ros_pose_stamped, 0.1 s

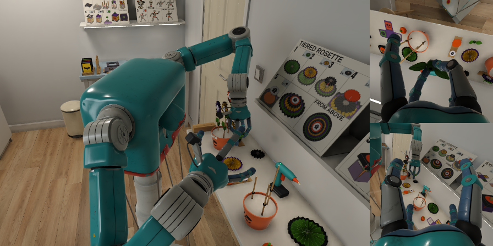R 351 -295 577, 25 96 -7, 89 -26 -37, 126, tips 0 -73 123, 72 0 123, 0 72 123, -72 0 123. L 371 108 369, 17 -14 -98, -98 8 -18, 10, tips 0 12 123, 76 0 122, 0 -12 123, -84 0 119. Base. Camera 386 -785 953, -23 82 -52, 96 27 1
right_pose: {position: {x: 0.3505, y: -0.2949, z: 0.5768}, orientation: {x: -0.653, y: -0.330, z: -0.453, w: 0.510}}
right_gripper: {position: 0.1261}
right_thumb: {thumb_x: 0.0000, thumb_y: -0.0726, thumb_z: 0.1232}
right_index: {index_x: 0.0724, index_y: 0.0000, index_z: 0.1233}
right_middle: {middle_x: 0.0000, middle_y: 0.0724, middle_z: 0.1233}
right_ring: {ring_x: -0.0724, ring_y: 0.0000, ring_z: 0.1233}
left_pose: {position: {x: 0.3710, y: 0.1075, z: 0.3690}, orientation: {x: -0.671, y: 0.733, z: -0.108, w: 0.014}}
left_gripper: {position: 0.0104}
left_thumb: {thumb_x: 0.0000, thumb_y: 0.0118, thumb_z: 0.1227}
left_index: {index_x: 0.0765, index_y: 0.0000, index_z: 0.1218}
left_middle: {middle_x: 0.0000, middle_y: -0.0120, middle_z: 0.1227}
left_ring: {ring_x: -0.0835, ring_y: 0.0000, ring_z: 0.1185}
base: {forward: 0.0000, left: 0.0000, turn_left: 0.000}

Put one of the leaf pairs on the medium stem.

right_pose: {position: {x: 0.3506, y: -0.2951, z: 0.5767}, orientation: {x: -0.653, y: -0.330, z: -0.453, w: 0.510}}
left_pose: {position: {x: 0.3953, y: 0.0707, z: 0.3957}, orientation: {x: -0.673, y: 0.734, z: -0.087, w: 0.026}}
left_gripper: {position: 0.0000}
left_thumb: {thumb_x: 0.0000, thumb_y: 0.0058, thumb_z: 0.1198}
left_index: {index_x: 0.0757, index_y: 0.0000, index_z: 0.1223}
left_middle: {middle_x: 0.0000, middle_y: -0.0029, middle_z: 0.1176}
left_ring: {ring_x: -0.0838, ring_y: 0.0000, ring_z: 0.1183}
base: {forward: 0.0001, left: 0.0000, turn_left: 0.000}
